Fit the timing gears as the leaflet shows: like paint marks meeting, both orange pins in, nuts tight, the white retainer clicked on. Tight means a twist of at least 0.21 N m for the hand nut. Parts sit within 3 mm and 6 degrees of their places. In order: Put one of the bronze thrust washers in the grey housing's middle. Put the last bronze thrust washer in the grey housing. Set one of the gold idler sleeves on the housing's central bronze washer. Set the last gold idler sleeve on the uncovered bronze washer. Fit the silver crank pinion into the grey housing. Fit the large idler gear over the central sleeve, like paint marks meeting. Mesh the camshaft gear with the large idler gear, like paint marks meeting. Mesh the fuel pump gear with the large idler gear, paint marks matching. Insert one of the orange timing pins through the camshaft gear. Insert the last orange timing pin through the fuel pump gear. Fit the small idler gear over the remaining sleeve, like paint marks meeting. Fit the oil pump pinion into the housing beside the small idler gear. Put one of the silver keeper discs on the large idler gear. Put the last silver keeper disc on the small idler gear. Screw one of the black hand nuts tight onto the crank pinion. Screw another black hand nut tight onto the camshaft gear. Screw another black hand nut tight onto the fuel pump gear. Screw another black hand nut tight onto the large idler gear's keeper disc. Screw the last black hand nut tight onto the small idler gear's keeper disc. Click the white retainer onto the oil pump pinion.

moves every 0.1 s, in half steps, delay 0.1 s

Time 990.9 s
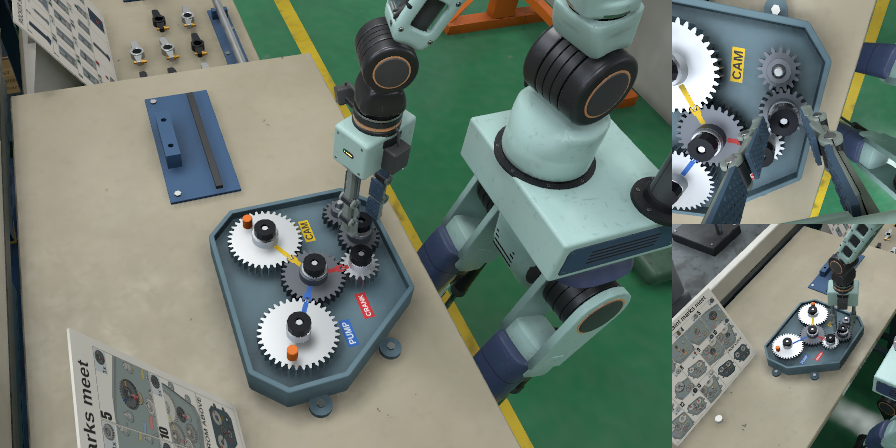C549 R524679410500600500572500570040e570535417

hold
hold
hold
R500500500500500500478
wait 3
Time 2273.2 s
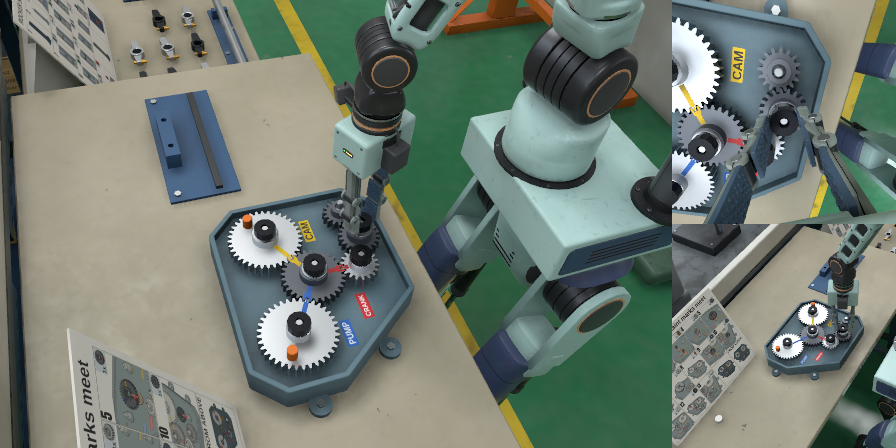C549 R524679410500600500572500570032e570535416

hold
hold
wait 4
R500500500500500500514
R500500500500500500509
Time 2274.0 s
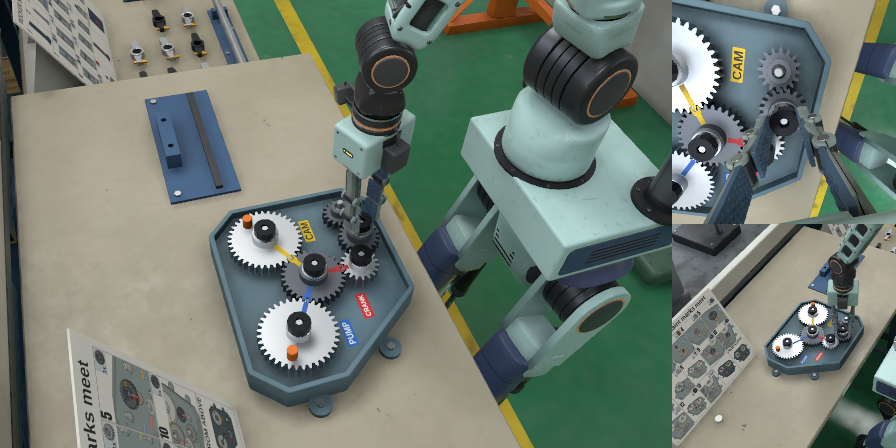C549 R524679410500600500572500570031e570535416

hold
hold
hold
hold
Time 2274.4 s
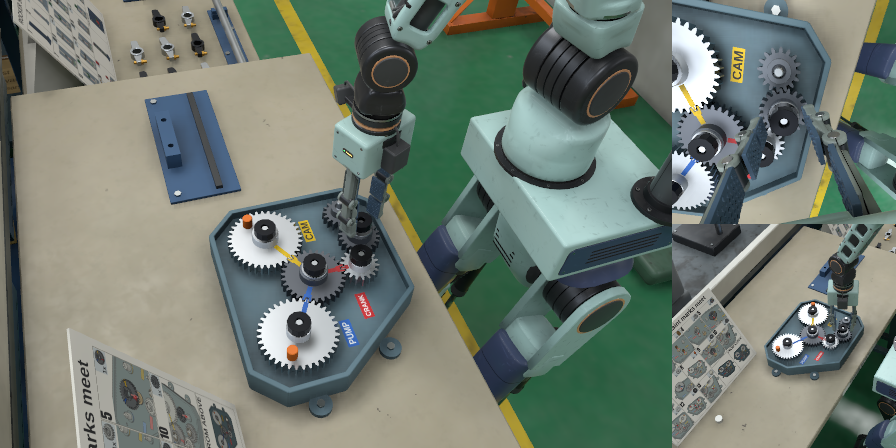C549 R524679410500600500572500570045e570535416

hold
hold
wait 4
R500500500500500500478
hold
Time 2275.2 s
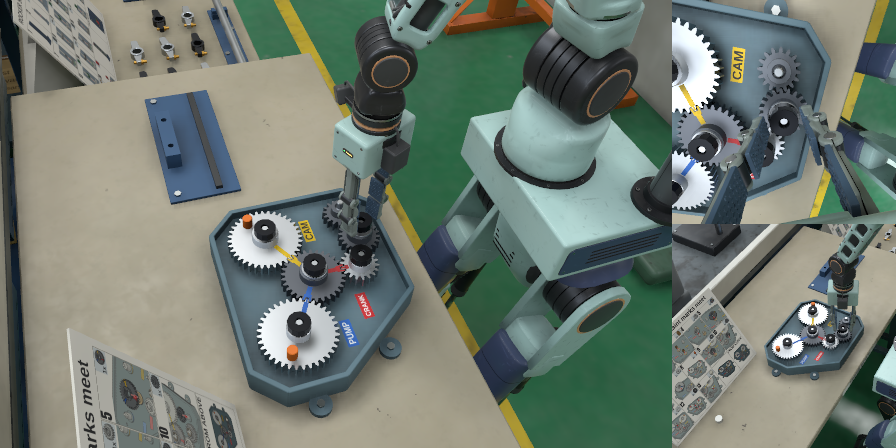C549 R524679410500600500572500570040e570535416

hold
hold
hold
hold
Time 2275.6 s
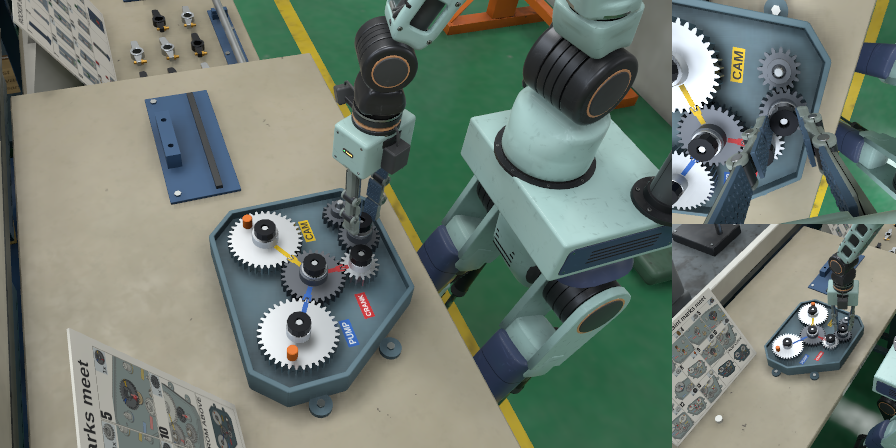C549 R524679410500600500572500570032e570535416

hold
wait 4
R500500500500500500515
R500500500500500500509
hold
